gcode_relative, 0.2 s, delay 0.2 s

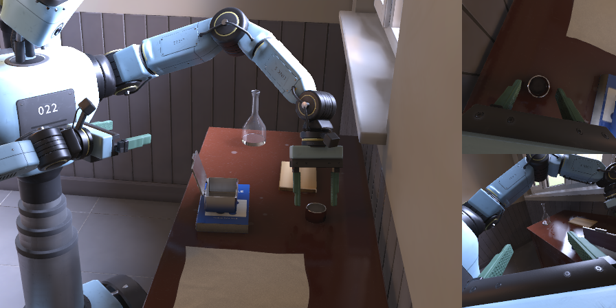R 279 105 1007, -24 96 -16, 97 24 1, 110. L 598 392 881, 35 -26 -90, -60 -80 0, 70. Camera 1430 -525 1583, -70 57 -44, 62 78 2

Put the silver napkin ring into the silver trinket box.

T2 G91 G1 X0.9 Y-1.3 Z-4.2 A0.0 B0.0 C0.0 S33.5
